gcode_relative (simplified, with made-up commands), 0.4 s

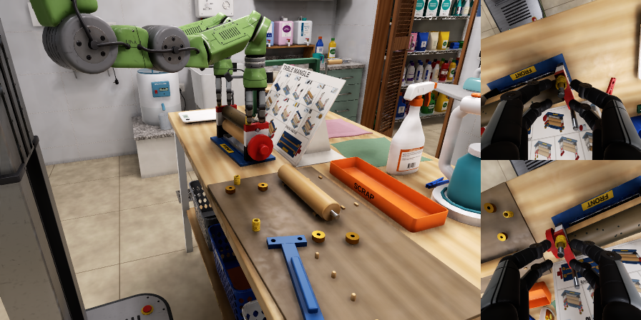R 547 4 160, 0 0 -100, 35 94 0, 28, tips 18 -22 146, 18 22 146, -18 22 146, -18 -22 146. L 537 255 159, 0 -1 -100, 35 94 -1, 28, tips 19 22 147, 18 -22 146, -18 -22 146, -18 22 146. Base. Camera 140 -877 443, 34 85 -40, 92 -38 -1

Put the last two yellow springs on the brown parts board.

T1 G91 G1 X-0.1 Y0.4 Z-3.1 A0.0 B0.0 C0.0 S28.2
T2 G91 G1 X0.4 Y-0.2 Z-3.6 A0.0 B0.0 C0.0 S27.9
